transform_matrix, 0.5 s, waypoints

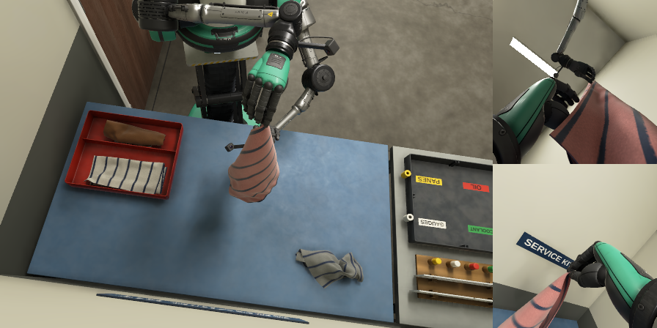R 574 0 1457, 58 -33 -74, 64 -37 67, 0, tips 14 46 124, 22 52 126, 4 49 125, -13 47 122, -27 49 109. L 539 34 1208, 79 -7 60, 60 -6 -80, 30, tips 15 -25 124, 21 -69 125, 4 -70 125, -12 -69 121, -28 -71 110. Base. Camera 896 -146 2083, -34 13 -93, 19 98 7
right matrix: 0.499 0.641 0.583 0.574 0.867 -0.373 -0.332 0.000 0.005 0.671 -0.742 1.457; gripper: 0.000; thumb: 0.014 0.046 0.124; index: 0.022 0.052 0.126; middle: 0.004 0.049 0.125; ring: -0.013 0.047 0.122; little: -0.027 0.049 0.109
left matrix: -0.098 0.599 0.794 0.539 -0.995 -0.064 -0.075 0.034 0.006 -0.798 0.603 1.208; gripper: 0.030; thumb: 0.015 -0.025 0.124; index: 0.021 -0.069 0.125; middle: 0.004 -0.070 0.125; ring: -0.012 -0.069 0.121; little: -0.028 -0.071 0.110
base: 0.000 0.000 0.000

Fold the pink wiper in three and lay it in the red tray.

right thumb: 0.017 0.064 0.116; index: 0.020 0.039 0.121; middle: 0.005 0.044 0.123
left matrix: -0.098 0.599 0.795 0.540 -0.995 -0.064 -0.075 0.034 0.006 -0.798 0.603 1.204; gripper: 0.018; thumb: 0.015 -0.030 0.124; index: 0.021 -0.062 0.125; middle: 0.004 -0.063 0.125; ring: -0.012 -0.063 0.121; little: -0.028 -0.065 0.110
